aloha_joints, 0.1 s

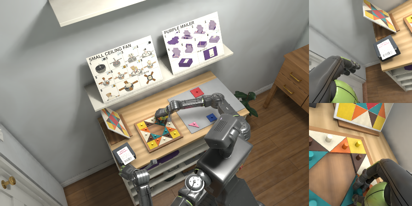R joints 72 33 -79 89 59 -58 30, 571 -75 857, -1 1 -100, 87 50 -1, 6, tips 15 35 124, 24 55 125, 6 57 125, -10 42 58, -21 41 53. L joints 87 100 -43 125 100 -93 28, 310 399 1124, -1 -1 -100, -100 0 1, 96, tips 15 12 123, 21 -106 124, 4 -106 125, -13 -107 122, -28 -104 102. Torso joints 372. Base. Camera -173 638 2400, 46 -41 -79, -72 -70 -5
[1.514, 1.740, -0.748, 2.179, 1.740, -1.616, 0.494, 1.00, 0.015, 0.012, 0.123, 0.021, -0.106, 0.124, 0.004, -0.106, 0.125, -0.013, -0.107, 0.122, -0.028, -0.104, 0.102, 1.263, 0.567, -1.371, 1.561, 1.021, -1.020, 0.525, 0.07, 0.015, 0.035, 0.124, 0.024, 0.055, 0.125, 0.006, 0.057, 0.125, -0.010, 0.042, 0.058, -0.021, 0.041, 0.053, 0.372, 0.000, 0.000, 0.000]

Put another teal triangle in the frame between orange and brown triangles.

[1.514, 1.739, -0.748, 2.178, 1.740, -1.616, 0.494, 1.00, 0.015, 0.012, 0.123, 0.021, -0.106, 0.124, 0.004, -0.106, 0.125, -0.013, -0.107, 0.122, -0.028, -0.104, 0.102, 1.262, 0.567, -1.371, 1.561, 1.020, -1.019, 0.526, 0.03, 0.015, 0.036, 0.124, 0.024, 0.054, 0.125, 0.006, 0.056, 0.124, -0.010, 0.041, 0.058, -0.021, 0.041, 0.053, 0.372, 0.000, 0.000, 0.000]
